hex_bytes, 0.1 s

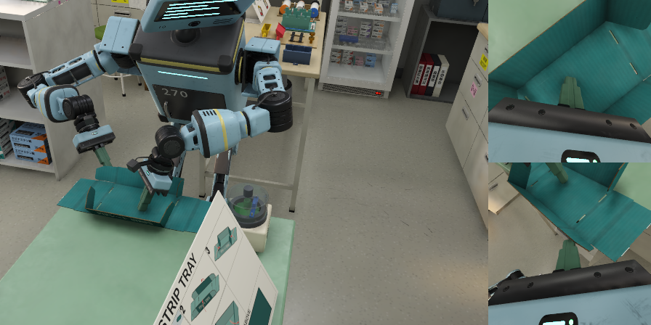R -366 793 1115, 50 67 -55, -73 0 -68, 0. L -233 807 956, -36 91 -19, -47 0 88, 0. Base. Camera 824, 3 56 83, 100 -6 0

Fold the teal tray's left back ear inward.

85C86781D8027D17FEFFF800800800800800800FFF800800800
